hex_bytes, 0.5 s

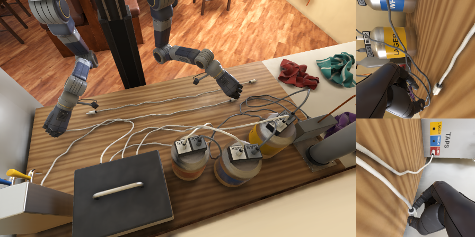R -538 690 350, -74 67 -10, 13 -1 -99, 4, tips 15 32 124, 16 59 126, 7 45 63, -10 43 56, -22 42 51. L 287 675 557, 71 67 20, -28 2 96, 12, tips 16 -28 124, 15 -65 125, 6 -44 74, -10 -40 66, -22 -39 59. Base. Camera 736, 0 85 52, 100 0 0

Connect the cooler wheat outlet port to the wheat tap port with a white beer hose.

7FE804809800800800FFF8008008008008008008008008008008008008008008008E87F68B07CA7EE7F0E0B800800800800800800800800800800800800800800800800800800
